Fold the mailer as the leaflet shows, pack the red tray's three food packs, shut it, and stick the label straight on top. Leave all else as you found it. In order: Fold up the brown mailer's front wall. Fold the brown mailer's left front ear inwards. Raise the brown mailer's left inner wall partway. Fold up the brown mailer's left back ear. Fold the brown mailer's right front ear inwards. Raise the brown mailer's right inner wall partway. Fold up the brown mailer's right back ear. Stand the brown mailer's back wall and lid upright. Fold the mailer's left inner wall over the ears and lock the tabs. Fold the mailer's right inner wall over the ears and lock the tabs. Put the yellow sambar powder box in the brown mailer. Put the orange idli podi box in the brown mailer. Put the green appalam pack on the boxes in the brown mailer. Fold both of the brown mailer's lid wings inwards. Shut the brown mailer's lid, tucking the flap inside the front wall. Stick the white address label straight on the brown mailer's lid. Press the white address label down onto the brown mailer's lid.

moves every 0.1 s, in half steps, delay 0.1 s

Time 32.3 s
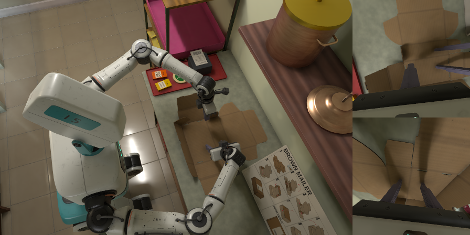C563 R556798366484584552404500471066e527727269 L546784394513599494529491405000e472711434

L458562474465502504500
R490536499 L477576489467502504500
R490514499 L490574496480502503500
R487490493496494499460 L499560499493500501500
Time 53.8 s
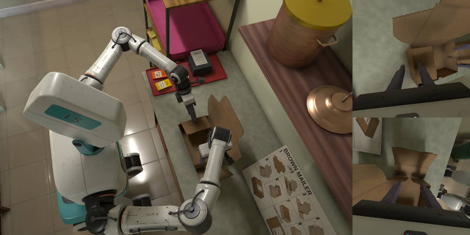C563 R546781341498600499406498465063e522701272 L529782395528592473528465410044e449715455

R501534499
R499538499497500503485
R497542497
R497548497
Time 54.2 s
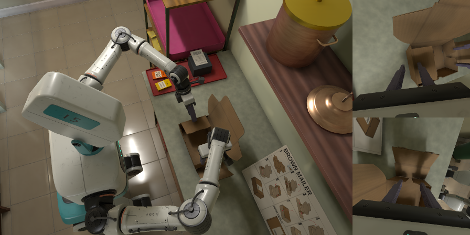C563 R547782341499600500406499465058e523702272 L529782395528592473528466410044e449715455

R499542499
R497542497
R497542497
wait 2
R497544497499500504490 L499508501489502508500
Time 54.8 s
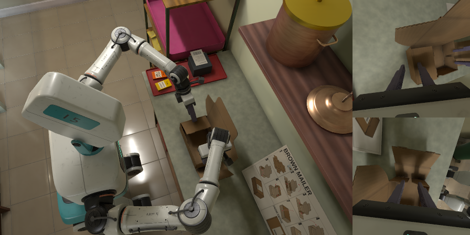C563 R547783341500600500406499465045e523702272 L529782395528592473528466410044e449715455

R494544497 L499506499476502513500
R492546497 L497504491469504514500
R490546496 L499504484469506514500
R492544497 L503508480473506507500
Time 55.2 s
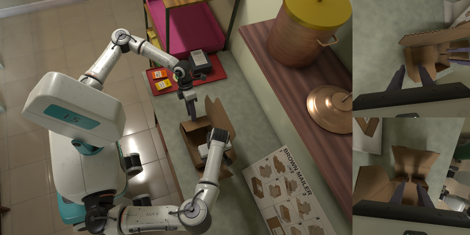C563 R546784341499600499406499465035e523702272 L529782394521588457529452417044e448719456

R494542497499500504500 L507512479480504500500
L507516482489500497500
L507522484499500499500
L503526489517498500500
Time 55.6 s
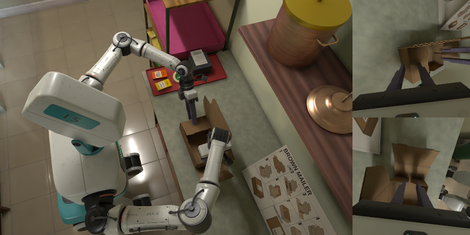C563 R546784341498600499406498465034e523703273 L530784390520582446528442423044e448724457

L497528491533496499500
R494542497 L493536490540496500500e531458478
L489548486542496503500
L485560482544496505500
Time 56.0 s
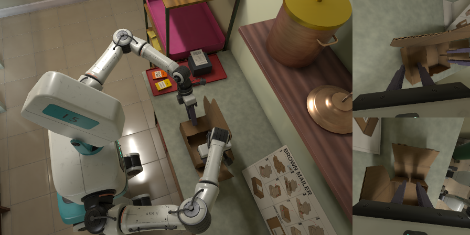C563 R546784341499600499406499465034e523703273 L530784390525590465529459414043e450718455

R506506500499500501500 L506506500497500503500
L506508500494502503500
hold
R499508499503500500500 L500502497508500500500
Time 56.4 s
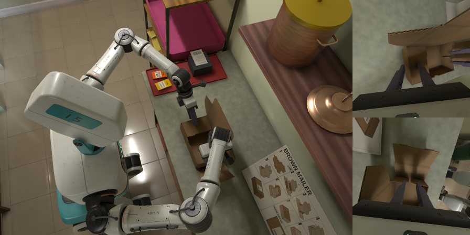C563 R547783341498600498406498465035e523703273 L531784390527592472530464412044e452715453

R499510501 L499504504
L500504506
hold
hold
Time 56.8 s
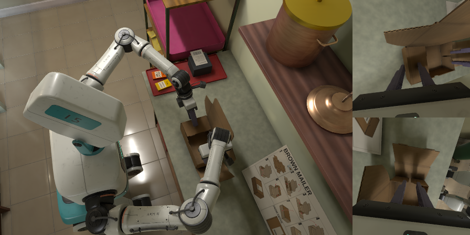C563 R547783341499600499406499465035e523703272 L530783390527592473530465411044e452714453

R497512500500500500504 L500506506501500501460
R496514499501500499500 L500506506501500501460
R494520497 L501504504501500501460
R494526497 L500506503500500500510
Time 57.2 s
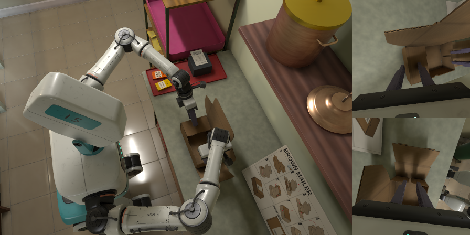C563 R547783341500600500406500465036e523702272 L530783390526592472530465411041e452714453

R493532499 L500518497497500500513
R492536497 L500528494493502501500
R493536496 L501524493493502501500
R492536497 L501512499
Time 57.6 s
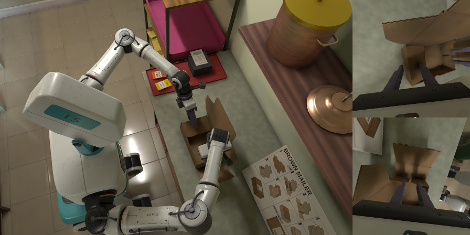C563 R547783342501600501406501465037e523702272 L530786389526591469530462412051e452716453

hold
L500504503
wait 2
R490538496496500510500 L496514499508500503500
R490538496496500516500 L492522494518498504500
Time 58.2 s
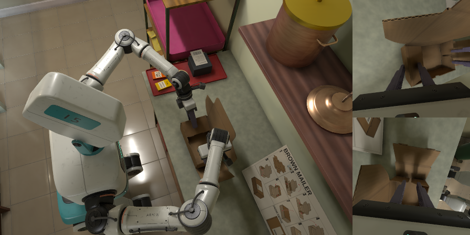C563 R547783342501600500406501465037e523702272 L530787389527591468530461413045e452717454

R490538496496500513500 L490526493527498504500
L492526494533498502500
L490528496537496497500
R493538496499500504495 L490530496537494495500e543470458
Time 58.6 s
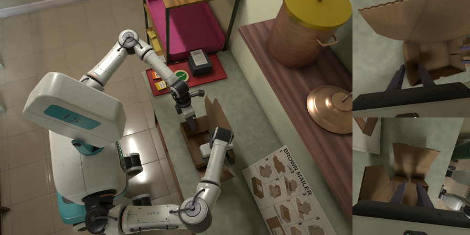C563 R547784341496600499406496465037e523704273 L528791387526596485532477408044e458713449

R490538496 L489536497534494492500e543476455
R489540494 L490538499528496492465
R503502500500500500500 L504494501494500503500
hold
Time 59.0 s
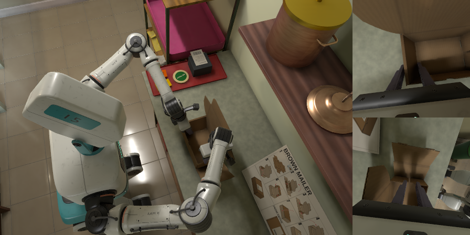C563 R547784341495600499406495465032e523704273 L525797386531594510535498406044e467708440

hold
hold
R500506500
L503502497500502500500
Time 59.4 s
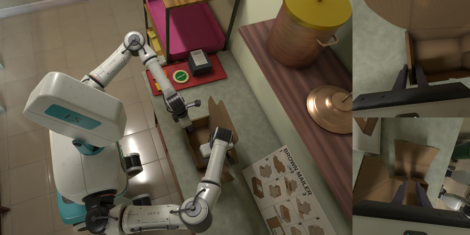C563 R547783341496600499406496465032e523703273 L526795387529596503535492407024e464709443

hold
hold
hold
R503496497500504497511 L503510497509506497510
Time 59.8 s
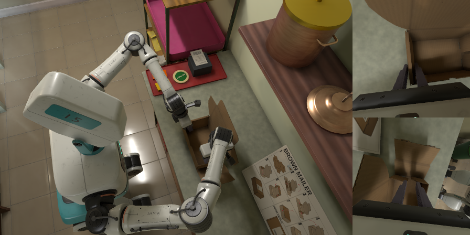C563 R547783341496600499406496465032e523703273 L526795387529596503535492407023e464709443

R507488496501508496500 L503518497516510496500
R511490494501506496500 L501520499516508496500
R513500496 L500516500511504497500
R509516497
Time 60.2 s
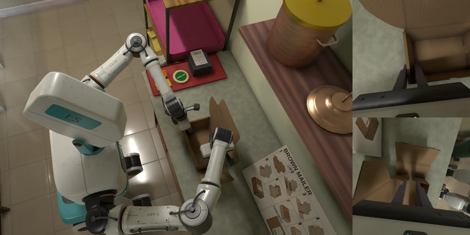C563 R548782341498600499405498469038e523702272 L527797387532594508531497405032e466709441

R503526497 L501502501503500500491
R499528499
R499532499499500501485
R500532497
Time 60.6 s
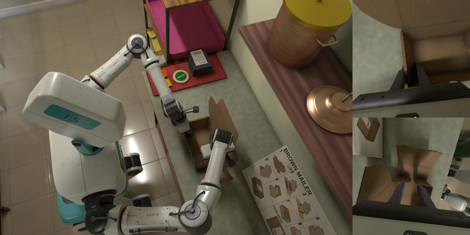C563 R549783340500600500405500469042e523703271 L527798387533594510531500405025e467709439

R499536499
hold
R497530497 L503500500500500500490
R497530497 L503502500500500500490
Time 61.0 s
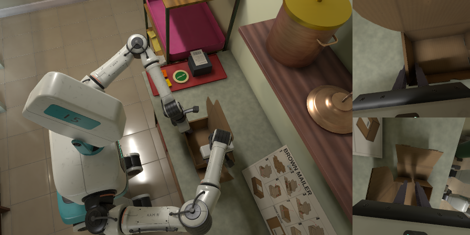C563 R549784340501600500405501469027e523703271 L527798387533594510530500405025e467709440

L504502499500500500490
L503502500501500501490
L503502503501502501491
L503502503501502501492
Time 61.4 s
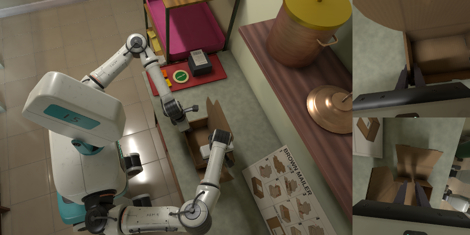C563 R550784340501600500405501469027e523703271 L526798388533594510531499405015e467709440

L504502501500500500495
L506502500500500500500
hold
hold
R494498497500492506500
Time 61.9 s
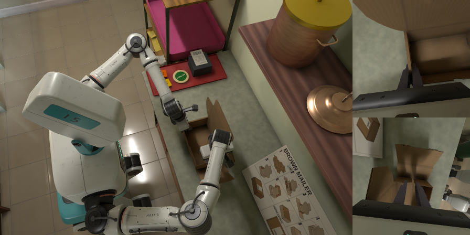C563 R550784340501600500405501469027e523703271 L526798389533594510530500405008e466709441

R493468501501482504473
R491452523507460496500
R490452544511438489500 L499502501
R490474561511428486500e498494513
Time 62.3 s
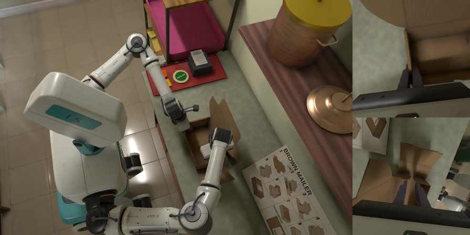C563 R549778342502600503411503455027e522701270 L527798388533594510530500405008e466709441

R490492572513426485500e501502521
R487500575514426486500e504512521
R488500573514428486500
R490500575516428485500
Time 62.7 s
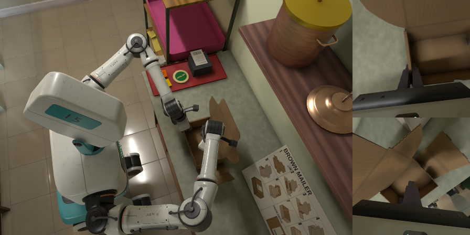C563 R546775357508599515448517416000e522702274 L527798388533594510530500405008e466709441

R490500575516426485500
R488502573513426485500
R488502573513430485500
R487502575511446489500
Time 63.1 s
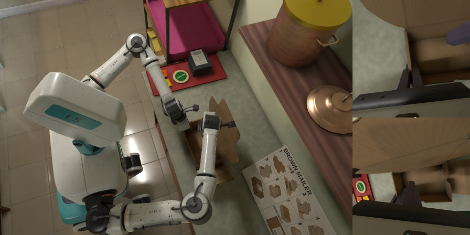C563 R543774373506595529502529404000e524707279 L526798388533594510530500405008e466709441

R490504575509464492500
R494520568504482496500
R500538554
R501540530
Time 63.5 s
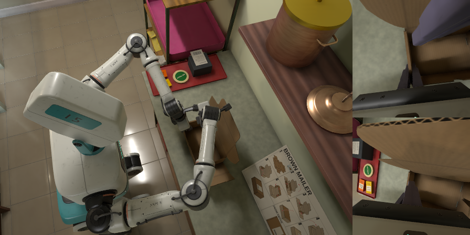C563 R541776389502593536532534411000e523713291 L526798388533594510530500405008e466709441

R501532510
R501518499
hold
hold
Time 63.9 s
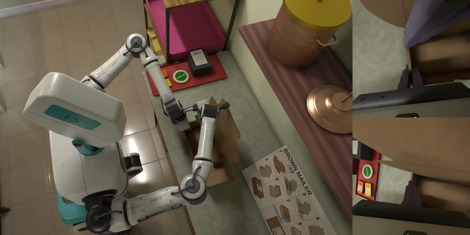C563 R541781393502593537532535412000e523716294 L526798389533594510531500405008e466709441

R503530494e501506499
R504542490e503510494
R507548487
R506552486 L500502500500500500510
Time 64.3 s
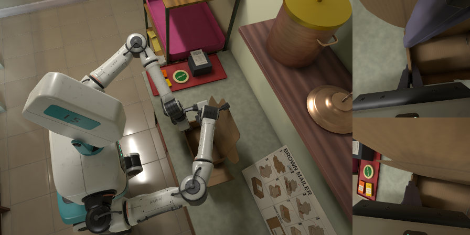C563 R541781393502592539532537412000e523716293 L526798389533594510531500405008e466709441

L500502500500500500507
hold
hold
hold
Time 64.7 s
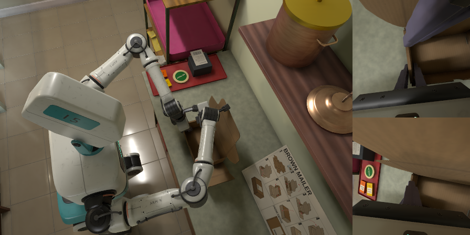C563 R541781392501591541531538413000e524716292 L526798388533594511531500405018e466709441

R506552486
hold
hold
L504502501
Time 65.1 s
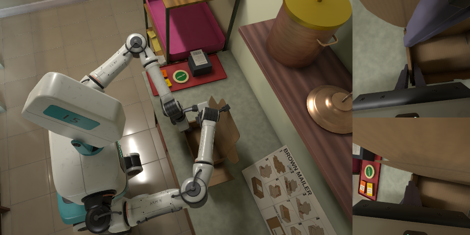C563 R541781392501591541531538413000e524716292 L526798388533594511531500405015e466709441

hold
hold
hold
L503502500499500501485
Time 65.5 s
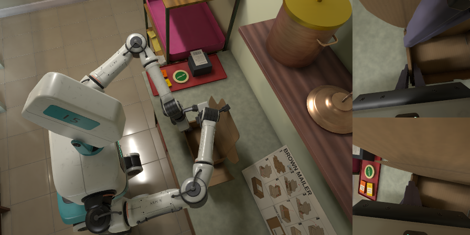C563 R541781392501591541531538413000e524717292 L526798388533594511531500405015e466709441

hold
L503504503
hold
hold
